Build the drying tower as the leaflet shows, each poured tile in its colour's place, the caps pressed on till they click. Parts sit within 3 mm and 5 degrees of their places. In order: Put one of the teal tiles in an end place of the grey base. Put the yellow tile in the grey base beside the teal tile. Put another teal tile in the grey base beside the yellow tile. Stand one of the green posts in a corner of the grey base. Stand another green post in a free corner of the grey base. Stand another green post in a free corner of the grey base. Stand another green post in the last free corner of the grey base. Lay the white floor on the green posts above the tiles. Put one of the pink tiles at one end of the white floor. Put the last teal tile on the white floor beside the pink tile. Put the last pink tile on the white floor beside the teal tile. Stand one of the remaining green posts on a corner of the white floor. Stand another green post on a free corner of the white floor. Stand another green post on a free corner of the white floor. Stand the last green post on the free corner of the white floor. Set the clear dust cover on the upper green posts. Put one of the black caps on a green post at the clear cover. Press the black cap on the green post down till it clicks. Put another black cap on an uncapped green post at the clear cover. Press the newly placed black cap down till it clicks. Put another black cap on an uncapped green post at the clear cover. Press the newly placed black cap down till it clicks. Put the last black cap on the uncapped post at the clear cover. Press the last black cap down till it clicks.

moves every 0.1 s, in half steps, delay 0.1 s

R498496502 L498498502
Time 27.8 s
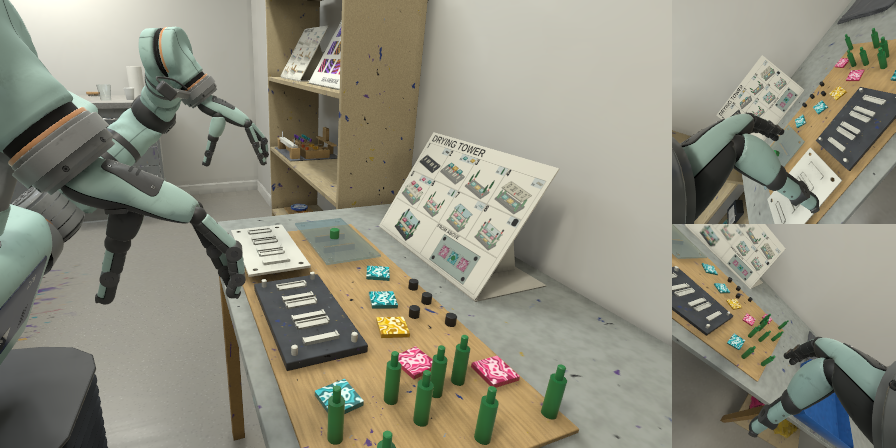C522 R467545327500600500597500524081t513490603i518589604m503590605e421547267 L456544437500600500403500476081t513510603i518411604m503410605e399532490

R498498502
hold
Re492490497 L498500500e502498502
Re487482492 Le500492504
R496498500e483478490 Le499488506
Re481476490 Le499490506
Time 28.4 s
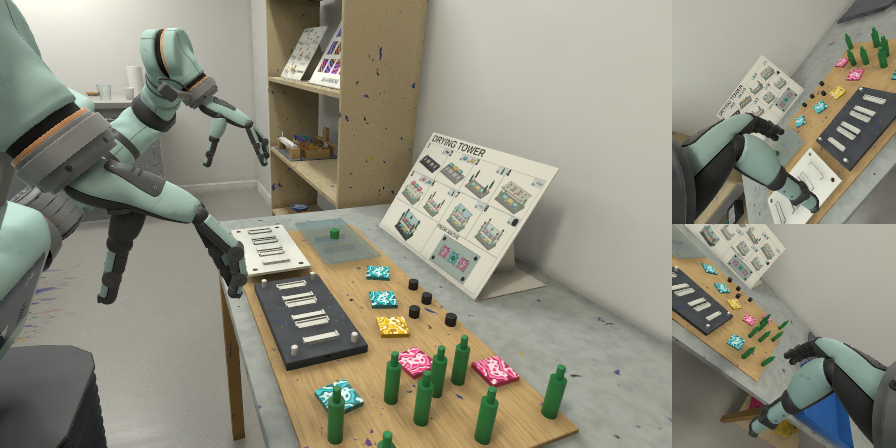C522 R467546327500600500597500524081t513490603i518589604m503590605e418544266 L456545437500600500403500476081t513510603i518411604m503410605e398529491

Re479470492 Le497488506
Re479466492 L500502502e495484506
Re477462491 Le493482505
Re475458491 Le493480505
Re477454491 Le494478503
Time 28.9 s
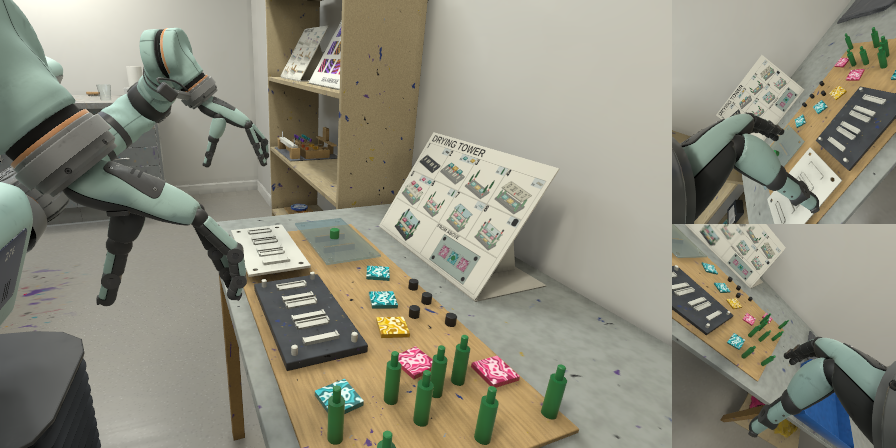C522 R467546327500600500597500524081t513490603i518589604m503590605e411535263 L456545437500600500403500476081t513510603i518411604m503410605e395524492

Re477452491 Le494478503
Re479450494 Le494478503
Re481450494 Le492476501
Re484450496 Le492476501
Re486450496 Le494478501
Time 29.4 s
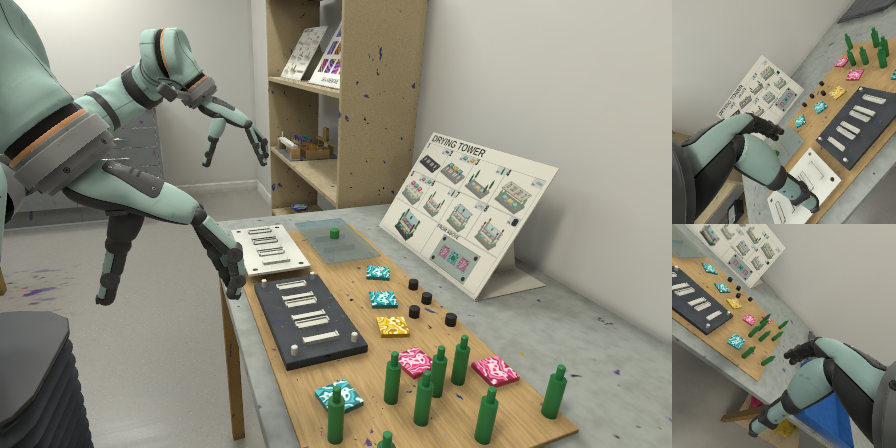C522 R467546327500600500597500524081t513490603i518589604m503590605e405521260 L456545437500600500403500475081t513510603i518411604m503410605e392516493

Re488450499 L498498502e494478499
Re492452499 Le494478499
R496496502e494454499 Le494480499
Re496452502 Le494480497
Re498456502 L496496500e494482497
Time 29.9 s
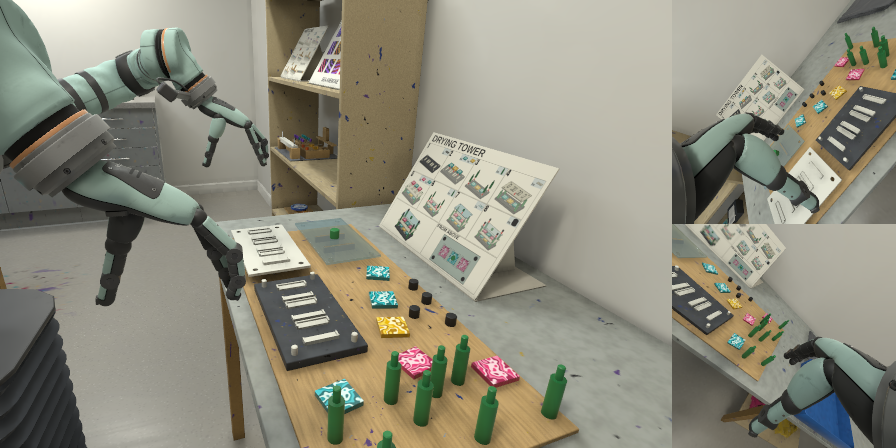C522 R466546327500600500597500524081t513490603i518589604m503590605e401508260 L456545437500600500403500475081t513510603i518411604m503410605e390509493

Re500462502 Le496484498
R498496500e500468502 Le496486498
Re502474502 Le496488498
R498494502e502478502 Le498490498
Re502482502 L498494502e498492498
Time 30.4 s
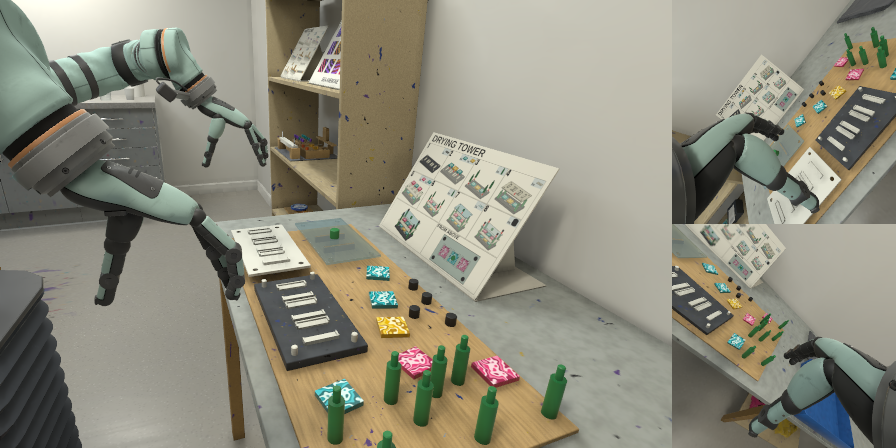C522 R467546327500600500597500524081t513490603i518589604m503590605e401499260 L456545437500600500403500476081t513510603i518411604m503410605e389505492

Le498496500
hold
hold
hold
hold
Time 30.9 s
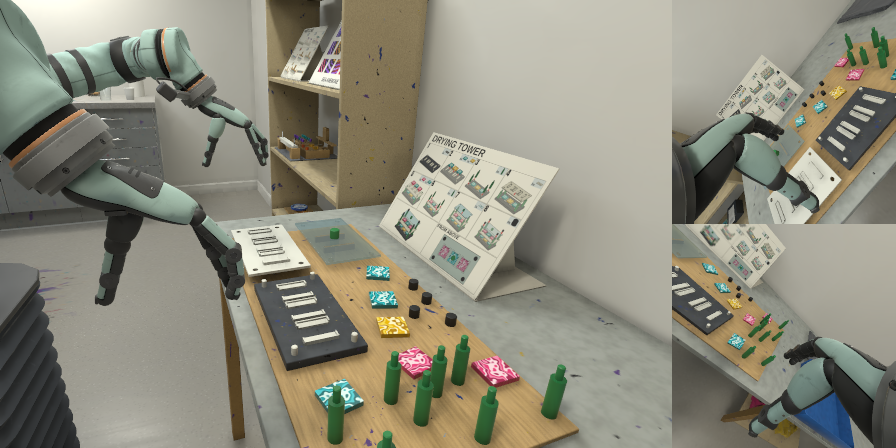C522 R466546327500600500597500524081t513490603i518589604m503590605e401497260 L456545437500600500403500475081t513510603i518411604m503410605e388504492

hold
hold
B503500501
B511501504
B524503509
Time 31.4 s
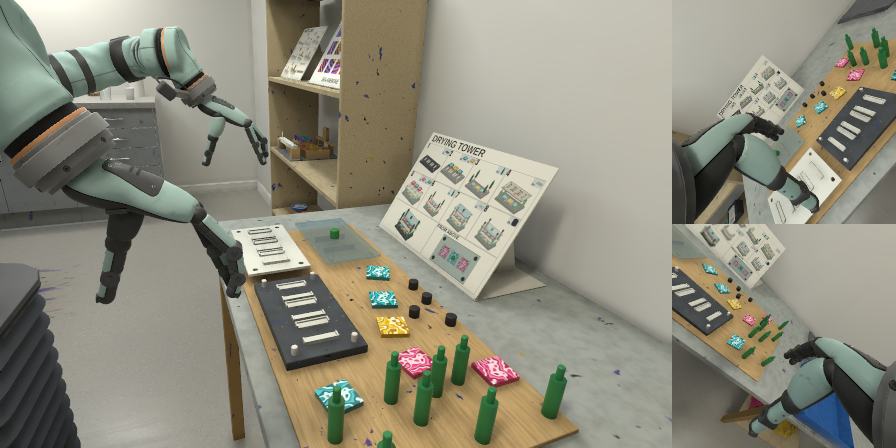C522 R469545329500600500597500525081t513490603i518589604m503590605e403497261 L457544439500600500403500475081t513510603i518411604m503410605e390504493

B536504514
B546505518
B553506520
L502498502 B556506521
B554506521
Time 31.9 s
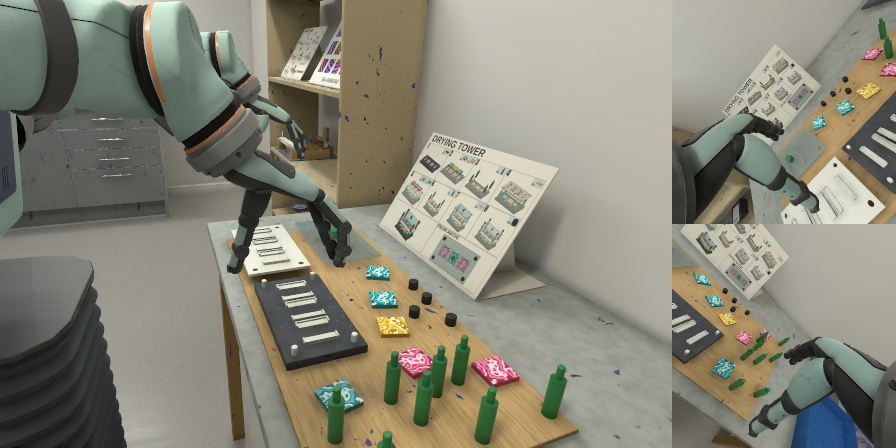C522 R497546347499600500595501531081t513490603i518589604m503590605e435497276 L478545456499600500405499468081t513510603i518411604m503410605e406504506

B549505519
B542504516
B532504512
B519502507
hold
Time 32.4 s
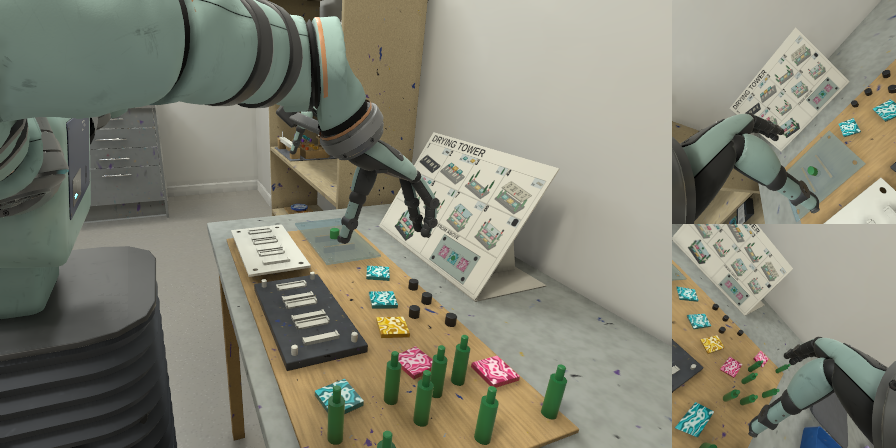C522 R517546364499600500593501537081t513490603i518589604m503590605e459497288 L492545472499600500407499463081t513510603i518411604m503410605e417504517

R491492495
hold
hold
hold
hold
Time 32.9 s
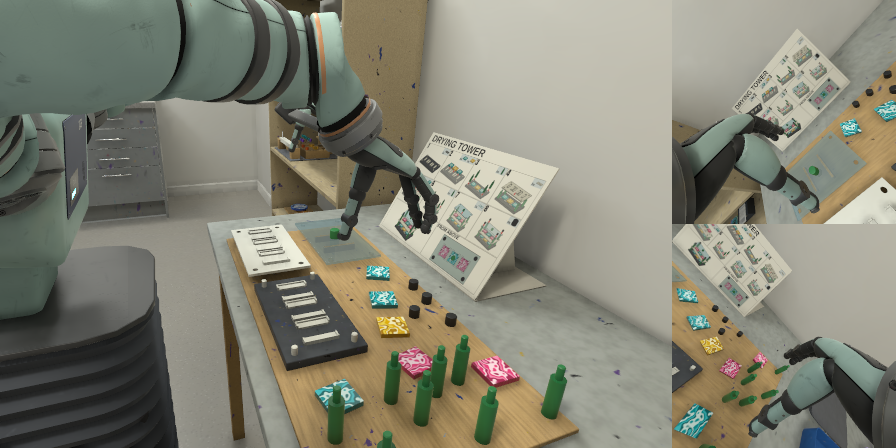C522 R516545363500600500593500537081t513490603i518589604m503590605e460497288 L491544471500600500407500463081t513510603i518411604m503410605e418504517

hold
hold
hold
hold
hold
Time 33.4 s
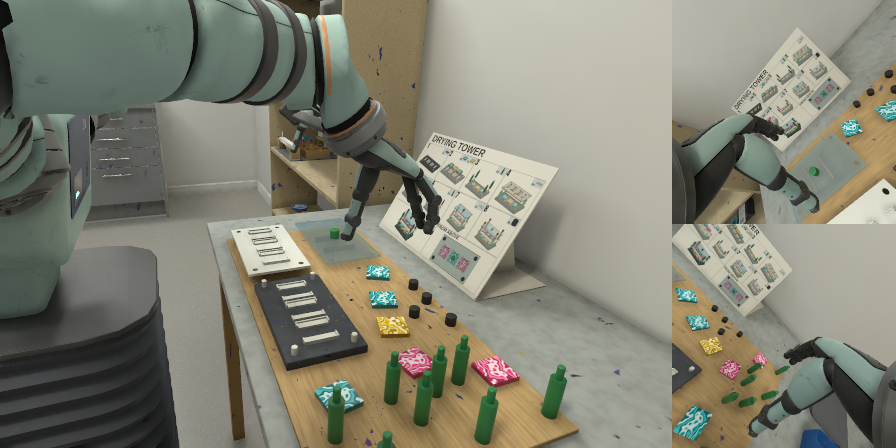C522 R516545363500600500593500537081t513490603i518589604m503590605e459497288 L491544471500600500407500463081t513510603i518411604m503410605e418504517

hold
Ri501500500m501500500
Ri502500500
Rm502500500
hold
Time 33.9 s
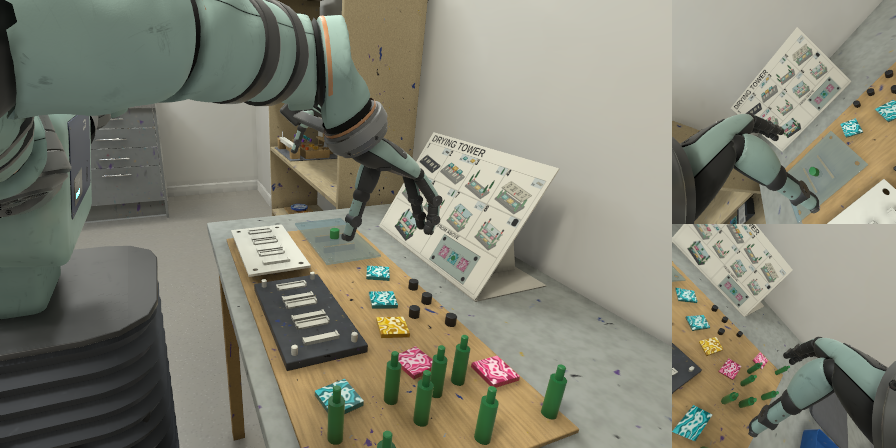C522 R516546363500600500593500537081t513490603i519589604m504590605e459497288 L491544471500600500407500463081t513510603i518411604m503410605e418504517

hold
hold
hold
R494512501500498500500t500503501i500494501m500496500
R488530501500496500500t500509501i500488501m500491500
R482550500500494500500t500511501i500488501m500488500
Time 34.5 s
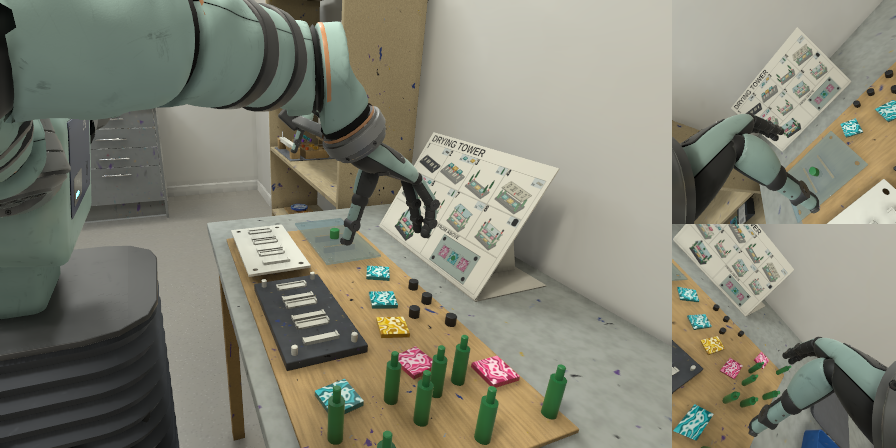C522 R515549363500600500593500538079t513493604i520583605m505586605e459498288 L491544471500600500407500463081t513510603i518411604m503410605e418504517

R478568499500492500500i500495500m500489500
R474580501500492500500i500497500m500495500
R474586501500492500500t500501500i501500500m500499500
R474588501500492500500t500512500i500494500m500495499
R474588501500492500500t500503500i500499500m500499500
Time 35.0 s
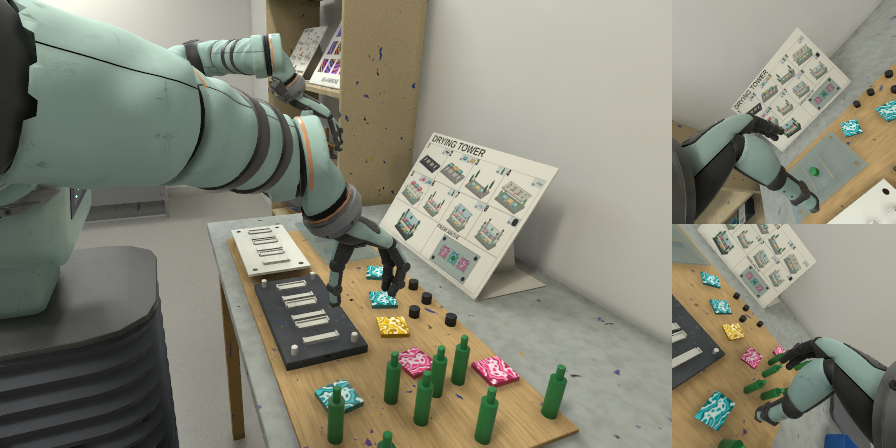C522 R509572363500600500589500545060t513503605i520575606m505576605e462502288 L491544471500600500407500463081t513510603i518411604m503410605e418504517

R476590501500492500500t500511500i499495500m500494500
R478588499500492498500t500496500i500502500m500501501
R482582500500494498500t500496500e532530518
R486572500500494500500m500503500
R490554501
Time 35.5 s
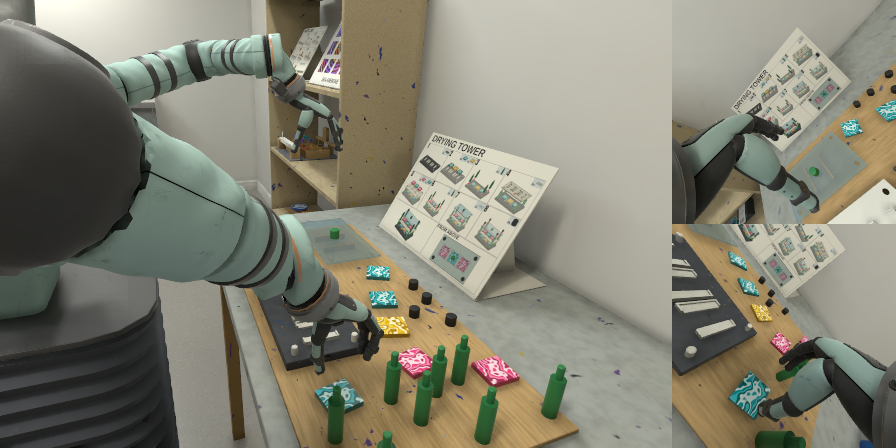C522 R504598363499600500586501551058t513504605i520575606m505575606e469511291 L492544471500600500407500463081t513510603i518411604m503410605e418504517

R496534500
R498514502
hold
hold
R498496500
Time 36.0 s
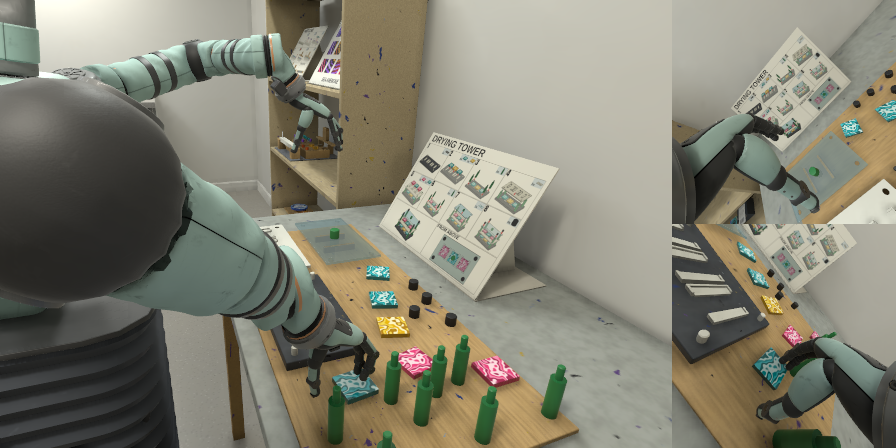C522 R504602363500600500586500551059t513504605i520575606m505575605e471514292 L491544471500600500407500463081t513510603i518411604m503410605e418504517

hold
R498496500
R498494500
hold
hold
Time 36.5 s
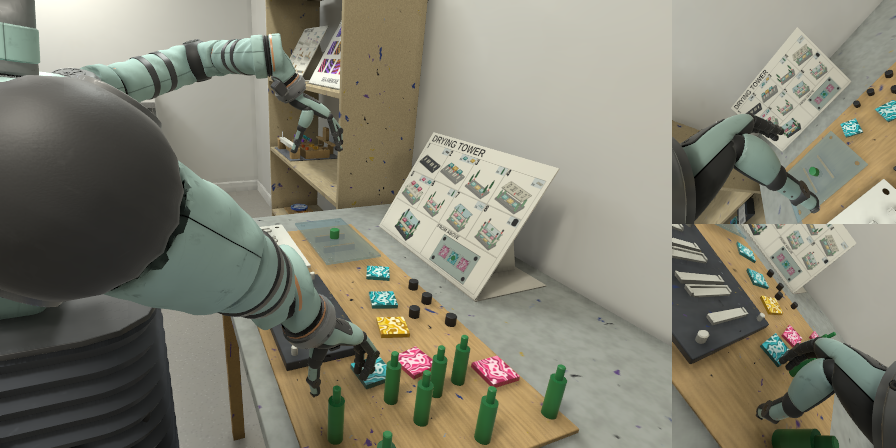C522 R504601363500600500586500551059t513504605i520575606m505575605e471513292 L492544471500600500407500463081t513510603i518411604m503410605e418504517

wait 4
R496482502
R498468502
R504464504
R511466513500502500500
R529478529500508500500
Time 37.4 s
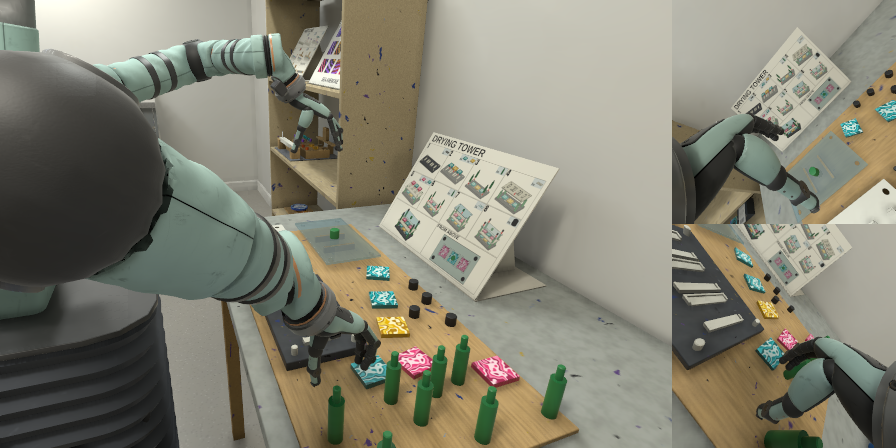C522 R505595364500600500586500551059t513504605i520575606m505575605e470510292 L491544471500600500407500463081t513510603i518411604m503410605e418504517

R543496543500510498500
R547516548500510498500
R541528543500508498500e548522552
R525530527502506500500
R509524509
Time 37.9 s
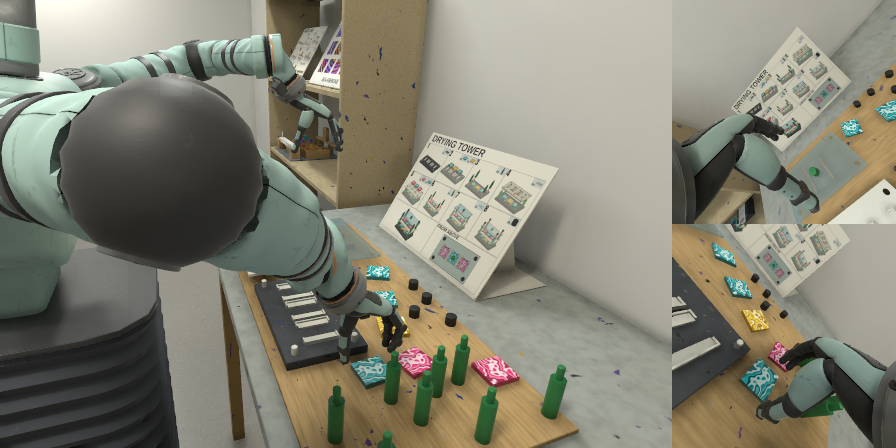C522 R516600375499600500590500543059t513504605i520575606m505575605e481515303 L492545471500600500407500463081t513510603i518411604m503410605e418504517

R500512502500500498500
hold
hold
hold
hold
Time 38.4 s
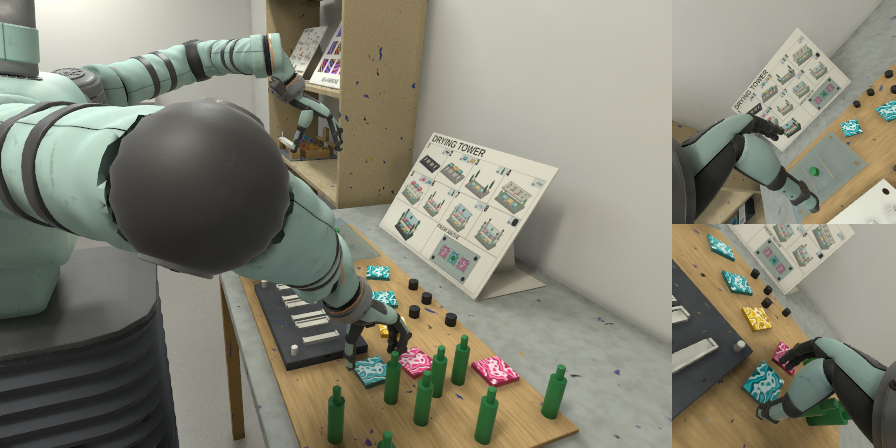C522 R517601375500600500590500543059t513504605i520575606m505575605e482517304 L491544471500600500407500463081t513510603i518411604m503410605e418504517

hold
hold
R498498500
R498504500
R498508500
R498508500
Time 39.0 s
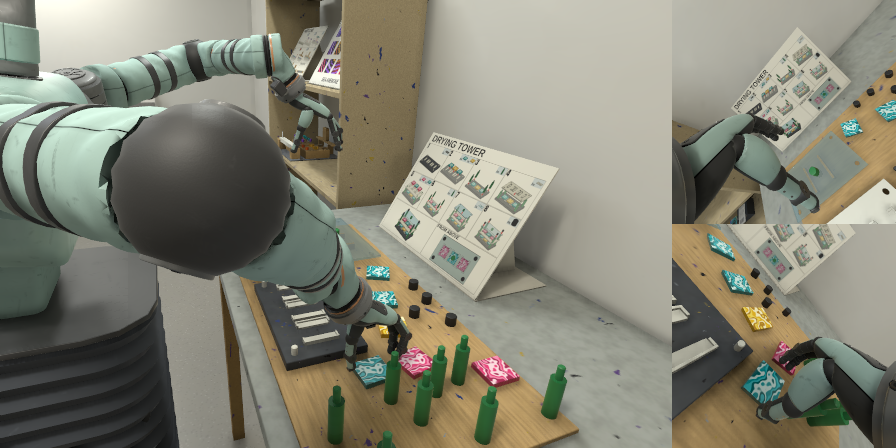C522 R517602375500600500590500543059t513504605i520575606m505575605e482517304 L491544471500600500407500463081t513510603i518411604m503410605e418504517

R498508500
R498508500500502500500
R498508500
R498508500
R498508500
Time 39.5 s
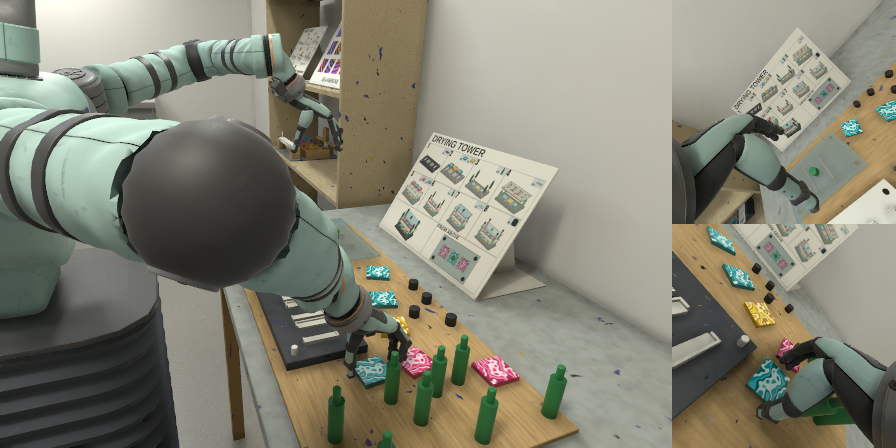C522 R517606375500600500591500543059t513504605i520575606m505575605e483520305 L491544471500600500407500463081t513510603i518411604m503410605e418504517

R498508500
R498508500
R498506500
R498496500
hold
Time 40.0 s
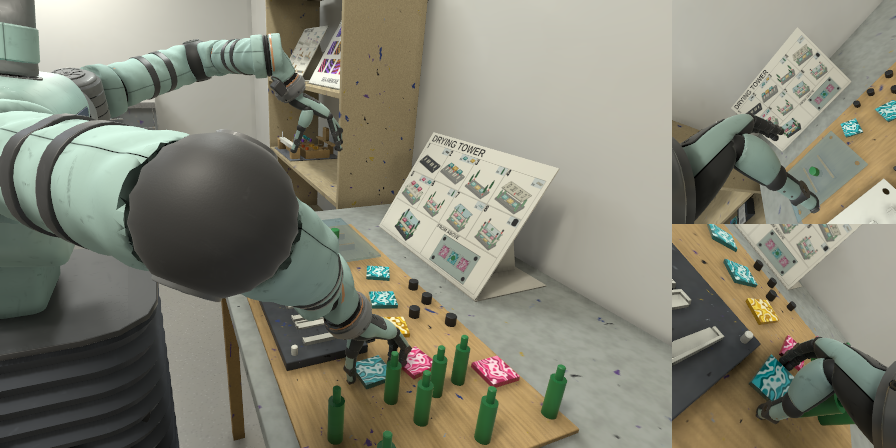C522 R517607375500600500591500542059t513504605i520575606m505575605e483521305 L491544471500600500407500463081t513510603i518411604m503410605e418504517

hold
hold
hold
hold
R496496500498500500500t500503500i500497500m500495500
Rt500504500i500496500
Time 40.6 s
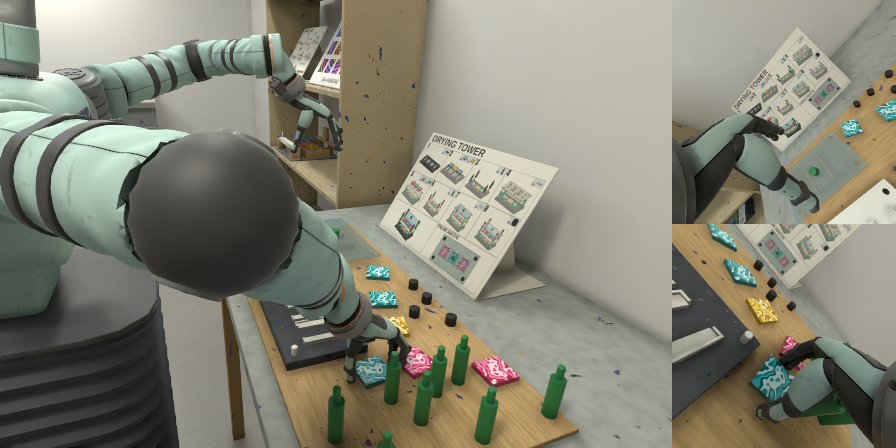C522 R517607375500600500591500542059t513503605i520575606m505575605e483521305 L491544471500600500407500463081t513510603i518411604m503410605e418504517

R496496502500498500500m500495500
Rt500504500i500496500m500495500
Rt500504500i500496500m500495500
R498494500t500504500i500496500m500495500
Rt500499500i500496500m500500499
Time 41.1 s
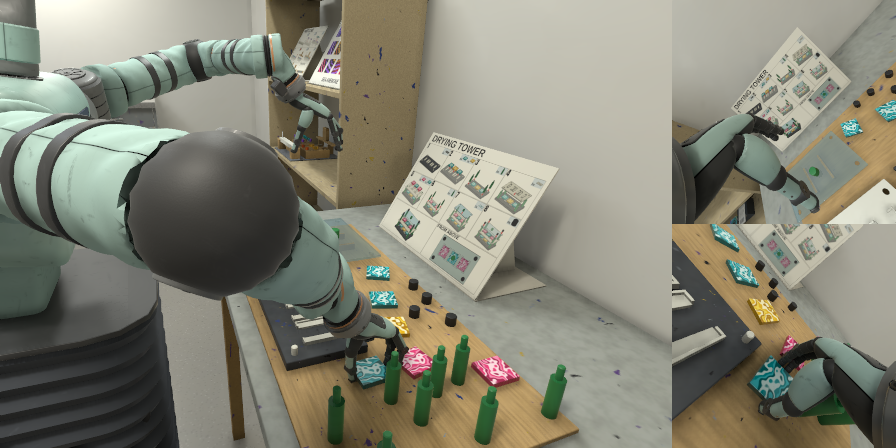C522 R517607375500600500590500543048t513508605i520569606m505568605e483520305 L491544471500600500407500463081t513510603i518411604m503410605e418504517

Ri500495500m500501500
Rt500506499i500498499m500496499
Rt501516498i500495499m500492499
R498494500t501522497i499493499m500490498
R496480502i499492499
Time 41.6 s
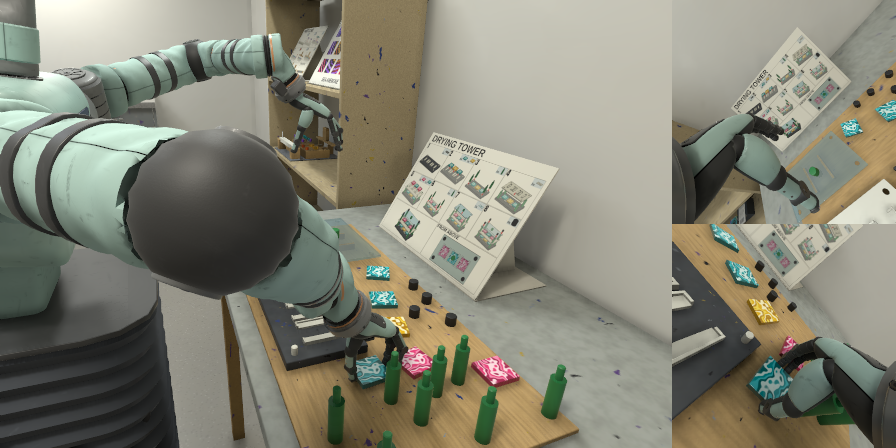C522 R517607375500600500590500543045t513509604i520567605m505567605e483520305 L492544471500600500407500463081t513510603i518411604m503410605e418504517

R493464509t501520497i499489499m500489498
R481450526500502500500
R468440547
R457448563500502500500
R451460575498504502500e533490560
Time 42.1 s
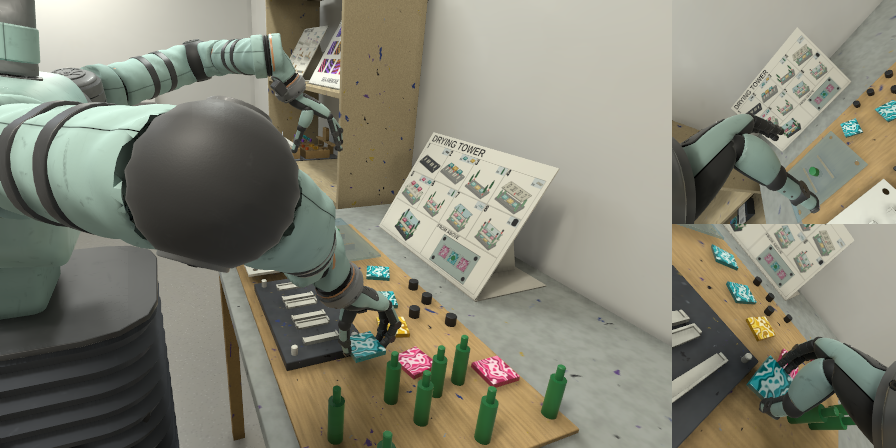C522 R512596383500600500591500542045t513509604i520567605m506567605e485515309 L491544471500600500407500463081t513510603i518411604m503410605e418504517

R449470581498504500500e539492579
R444480582500504500500
R444488584
R444494584502502500500
R444502582500504500500
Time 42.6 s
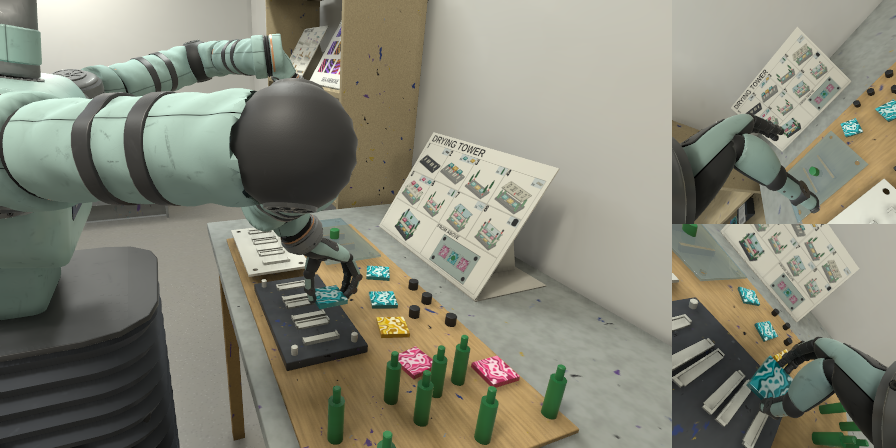C522 R496590408500600500592500539045t513509604i520567605m506567605e494516333 L492544471500600500407500463081t513510603i518411604m503410605e418504517

R447508580500504500500
R451520575e502522603
R457530563502502500500
R471532539
R486528515
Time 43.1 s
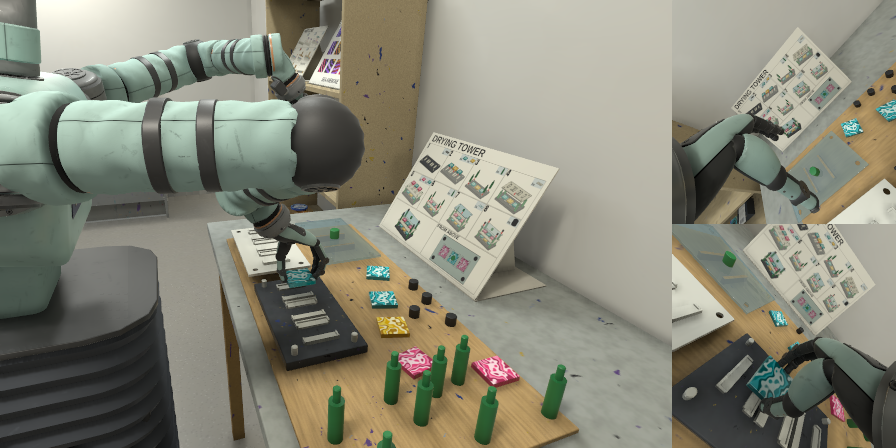C522 R484596426500600499593500536045t513509604i520567605m506567605e495523358 L491544471500600500407500463081t513510603i518411604m503410605e418504517

R496514504
R498502498
hold
hold
hold
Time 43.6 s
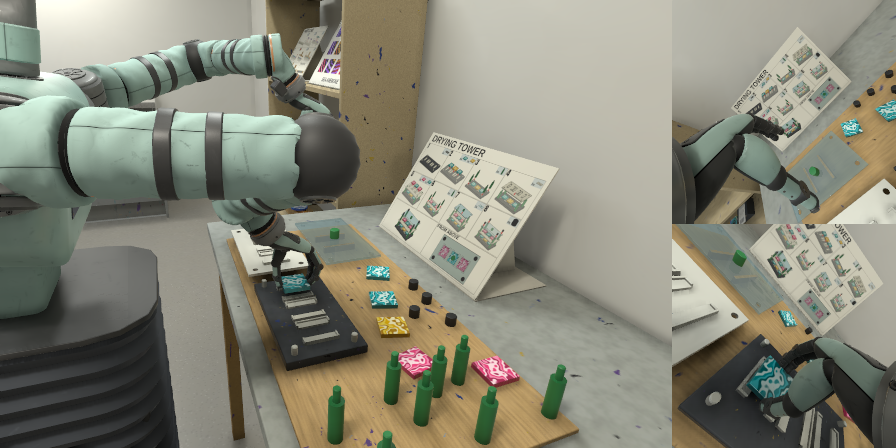C522 R484599427500600500593500536045t513509604i520567605m506567605e495525359 L491544471500600500407500463081t513510603i518411604m503410605e418504517

hold
R498498498
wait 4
Rt502521497i499490499m499489497
hold
hold
R498504496498502496500
R498510496497502492500
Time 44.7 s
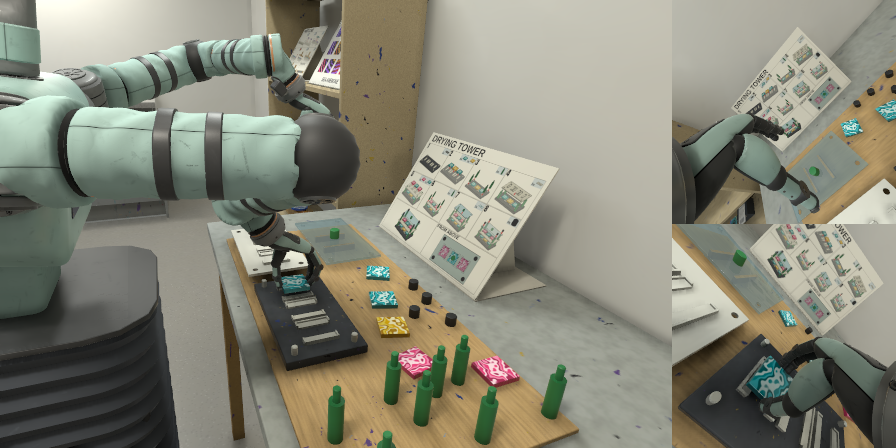C522 R484600426501600499593499536045t513509604i520567606m505566605e495525359 L491544471500600500407500463081t513510603i518411604m503410605e418504517

R500510496
R500506498498500496500
R498502498
R498502498500500500500
hold
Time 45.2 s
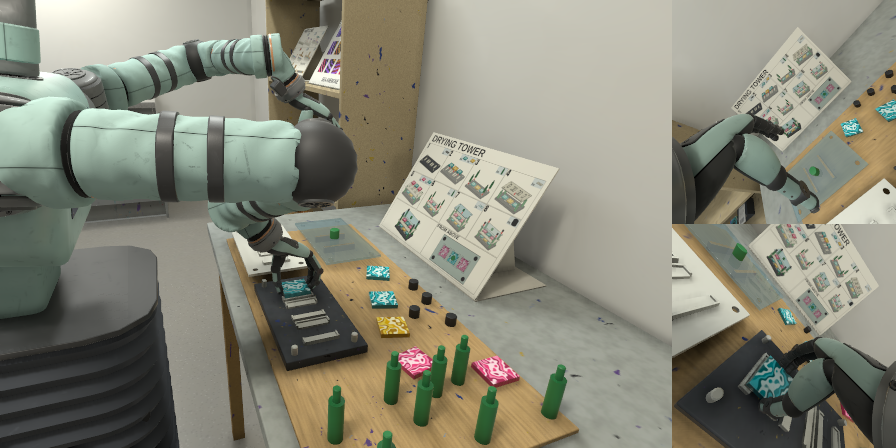C522 R484602426505600498593496536045t514509604i520567606m505566605e494527360 L491544471500600500407500463081t513510603i518411604m503410605e418504517

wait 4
R498500498t500511499i500495499m500495499
R498498498t500499500i500499500m500499500
Ri500501500m500501500
Rt500499500i500502500m500502500
Rt500499500i500502500m500502500
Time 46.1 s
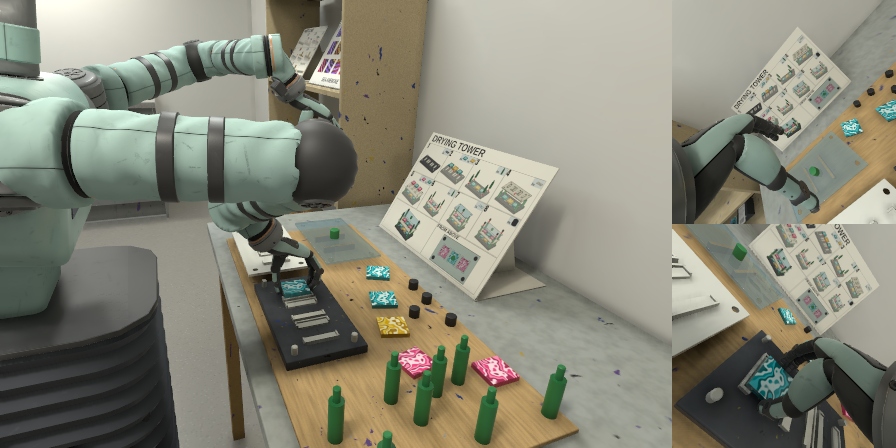C522 R484602426504600498593497536049t513507604i520568605m505568605e494527360 L491545471500600500407500463081t513510603i518411604m503410605e418504517

R498492498t500498500i500503500m500503500
R500480498t500494500i500506500m500508500
R505468494500502500500t500496500m500507500
R524462487500506500500t499498500m500504500
R547462475502510502500
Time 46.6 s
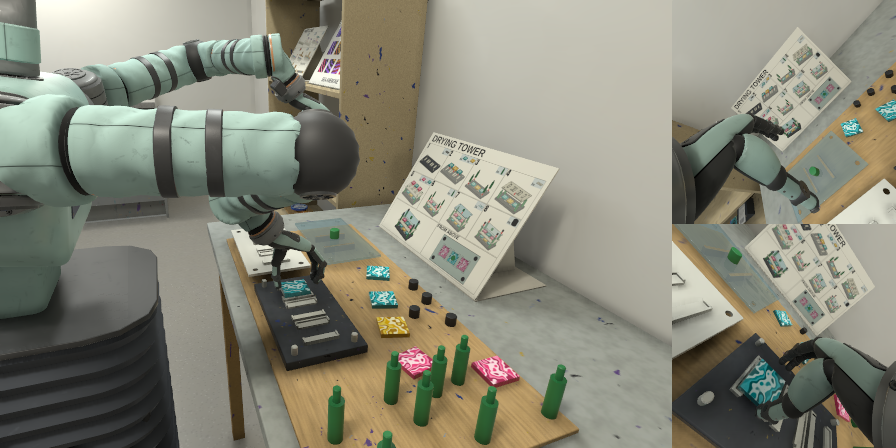C522 R487597425504600498594497534060t513503605i520574605m505575605e495522358 L491544471500600500407500463081t513510603i518411604m503410605e418504517

R568472466502512502500
R579486459502514502500t500501500
R583496457502516502500e500492448
R585502457500516500500
R583506459500516500500
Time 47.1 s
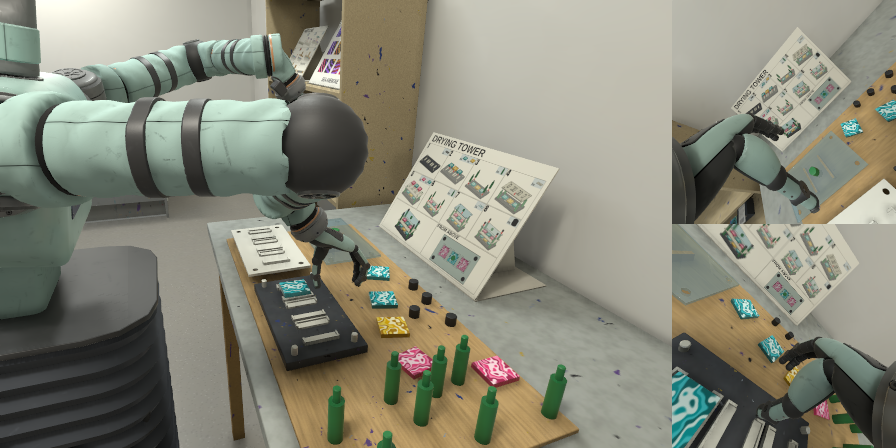C522 R508594414501600499598499521059t513503604i520575605m505575605e495519343 L491544471500600500407500463081t513510603i518411604m503410605e418504517

R581512459502516502500
R575518460502514500500
R566522465502512500500
R543524479500510500500
R517522490
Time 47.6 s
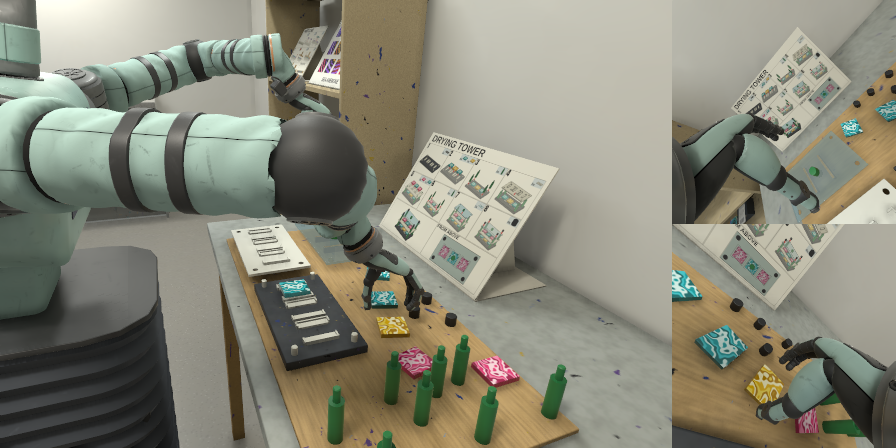C522 R528600405499600500600501508059t513503604i520575605m505575605e495523336 L492544471500600500407500463081t513510603i518411604m503410605e418504517

R504512496
hold
hold
hold
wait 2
R496498502
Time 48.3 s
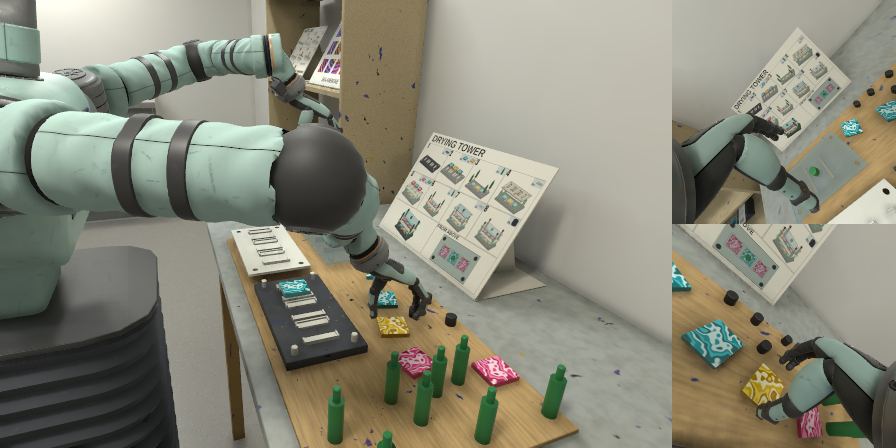C522 R528602405500600500600500508059t513503604i520575605m505575605e495524336 L491544471500600500407500463081t513510603i518411604m503410605e418504517

hold
hold
hold
R498514498502500500500
R500530498t500503500i500498500m500497500
R500524500t500505500i500495500m500495500
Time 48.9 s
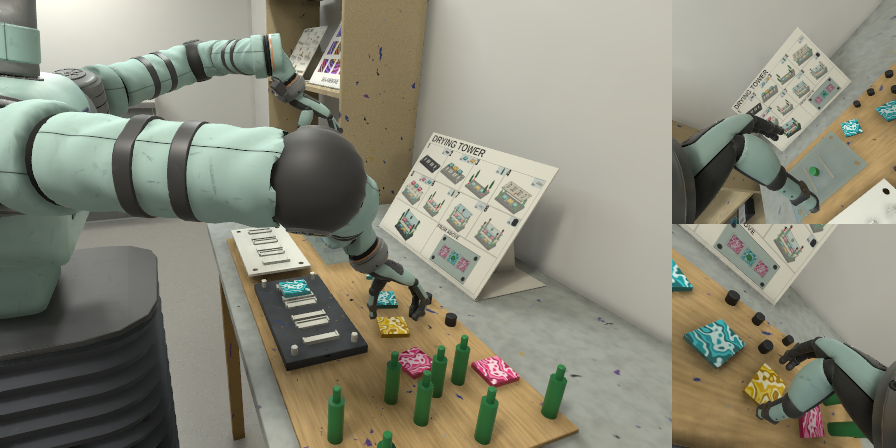C522 R528605405500600500600500508058t513504604i520574605m505575605e495527337 L491544471500600500407500463081t513510603i518411604m503410605e418504517

R498512500t500505500m500495500
Rt500505500i500495500m500495500
Rt500505500i500495500m500495500
Ri500495500m500495500
Rt500503500i500499500m500499500
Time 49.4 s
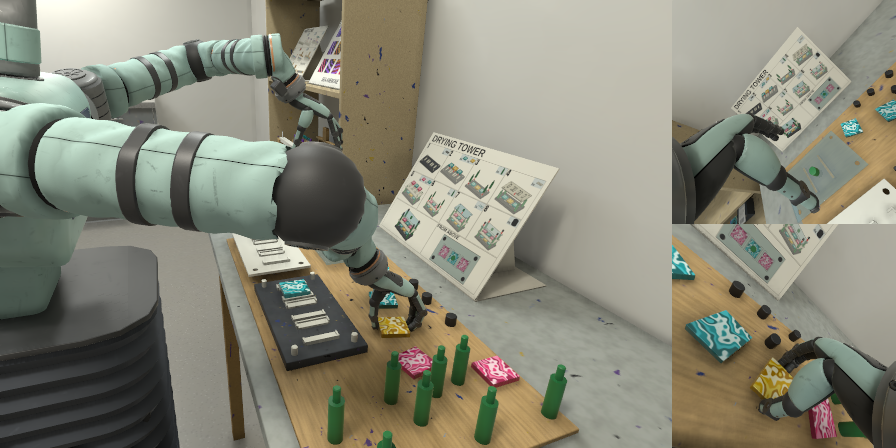C522 R528607405500600500600500508047t513508605i520568606m505568605e495528337 L491544471500600500407500463081t513510603i518411604m503410605e418504517

Rt500511499i499496499m500497499
Rt501519497i499493499m500493498
Rt501520497i499491499m500491498
Rt501520497i499489499m500490498
R496492500m500489498
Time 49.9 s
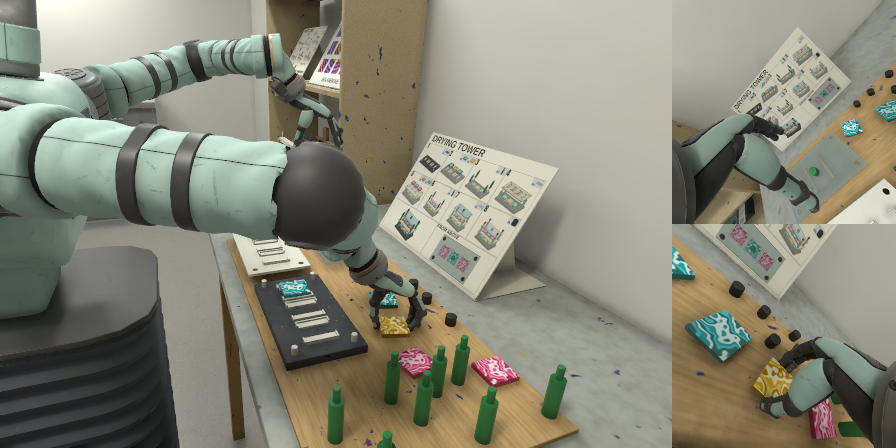C522 R528607405500600500600500508045t513511604i520568605m505568605e495528337 L491544471500600500407500463081t513510603i518411604m503410605e418504517

R492482501e502486504
R482474502500496500500t502520497
R459468505500490500500
R436466511500486500500
R420470513500484500500
